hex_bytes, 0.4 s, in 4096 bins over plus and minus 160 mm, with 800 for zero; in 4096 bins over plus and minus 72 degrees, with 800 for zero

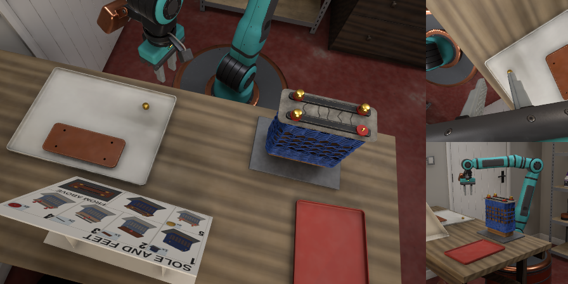R -93 600 464, -1 100 0, -56 0 -83, 36. Base. Camera 826, 4 91 40, 100 -5 0

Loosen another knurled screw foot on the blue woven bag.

C3265862A8047F68EFAD2800800800
